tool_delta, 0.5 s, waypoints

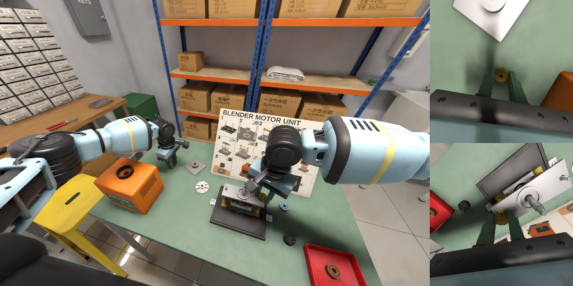R 150 413 236, 0 100 0, -78 0 63, 24. L -206 528 471, 0 100 -1, -34 -1 -94, 26. Base. Head 12 40. Camera 1345, 0 64 77, 100 0 0

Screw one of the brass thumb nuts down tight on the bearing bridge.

R500500500500500625490 L500500502500500500474 B499500500
